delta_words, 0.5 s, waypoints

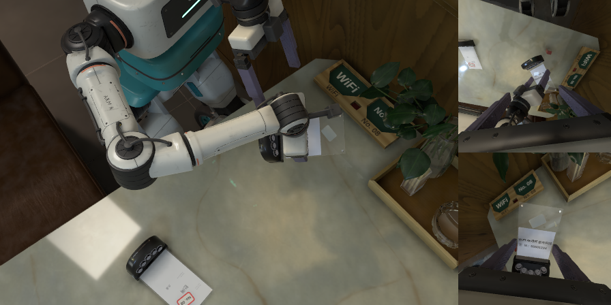R 102 1072 610, 17 93 33, 0 33 -94, 95. L 46 886 635, 28 92 -26, 52 9 85, 128. Base. Camera 1216, -6 88 47, 100 6 0

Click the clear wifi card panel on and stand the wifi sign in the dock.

R right 12 up 19 away 48 tipaway 6 ccw 16 tipright 24 close 10 L right 15 up 57 away 6 tipnear 3 cw 2 tipright 1 B500500500
